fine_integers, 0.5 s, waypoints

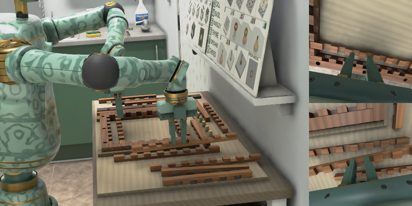R 520 -260 72, 1 0 -100, 100 9 1, 20. L 364 33 80, 5 0 -100, 0 -100 0, 29. Base. Camera 300 -1679 606, 10 95 -28, 99 -12 -5
51989,-26032,7206,21175,23158,128,1968,36442,3265,7986,31403,-46,751,2868,0,0,0

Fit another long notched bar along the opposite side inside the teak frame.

52022,-17275,8770,14452,27806,193,36,39650,8808,9161,30752,-73,6383,2868,23,-4,-4
